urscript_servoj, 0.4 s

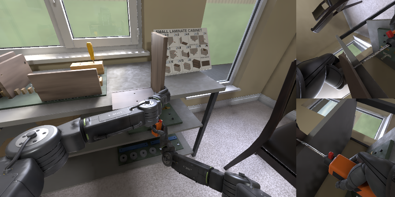R joints 28 31 -58 68 -99 -52 -116, 627 -197 566, 70 62 35, 64 -77 8, 25, tips 13 11 105, 17 55 106, 4 43 100, -11 41 96, -24 48 90. L joints 83 -2 -89 79 5 -44 -1, 618 -211 766, 98 -1 -19, 0 100 0, 9, tips 8 -26 104, 17 -47 105, 8 -48 105, -10 -48 102, -25 -48 93. Torso joints 397. Base. Head -16 34. Camera 135 -24 1086, 80 -22 -56, -27 -96 0
servoj([0.4955, 0.5413, -1.0086, 1.1869, -1.7240, -0.9016, -2.0297]) # right
rq_move(175) # right
set_thumb([0.013, 0.011, 0.105]) # right
set_index([0.017, 0.055, 0.106]) # right
set_middle([0.004, 0.043, 0.100]) # right
set_ring([-0.011, 0.041, 0.096]) # right
set_little([-0.024, 0.048, 0.090]) # right
servoj([1.4457, -0.0348, -1.5613, 1.3767, 0.0839, -0.7610, -0.0235]) # left
rq_move(226) # left
set_thumb([0.008, -0.026, 0.104]) # left
set_index([0.017, -0.047, 0.105]) # left
set_middle([0.008, -0.048, 0.105]) # left
set_ring([-0.010, -0.048, 0.102]) # left
set_little([-0.025, -0.048, 0.093]) # left
set_torso([0.397])
set_base([0.000, 0.000, 0.0000])
set_head([-0.2735, 0.5919])

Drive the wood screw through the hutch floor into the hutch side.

servoj([0.4920, 0.5621, -0.9898, 1.2394, -1.6943, -0.8753, -2.0709]) # right
rq_move(222) # right
set_thumb([0.010, 0.034, 0.103]) # right
set_index([0.017, 0.040, 0.102]) # right
set_middle([0.004, 0.032, 0.093]) # right
set_ring([-0.008, 0.033, 0.091]) # right
set_little([-0.021, 0.041, 0.087]) # right
servoj([1.4351, -0.0364, -1.5690, 1.3665, 0.0837, -0.7538, -0.0204]) # left
rq_move(255) # left
set_thumb([0.022, -0.073, 0.068]) # left
set_index([0.016, -0.020, 0.088]) # left
set_middle([0.005, -0.034, 0.097]) # left
set_ring([-0.009, -0.040, 0.099]) # left
set_little([-0.023, -0.044, 0.091]) # left
set_base([0.000, 0.000, -0.0002])
